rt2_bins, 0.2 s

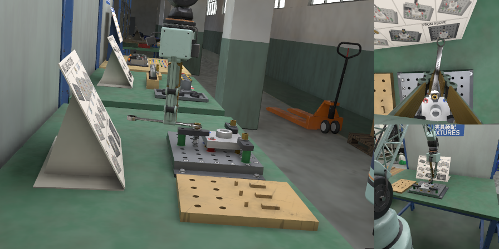R 847 100 103, 0 1 -100, -18 -98 -1, 18. Camera 944 1317 351, -12 -97 -22, -99 10 10

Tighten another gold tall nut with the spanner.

0 127 124 128 128 126 115 255
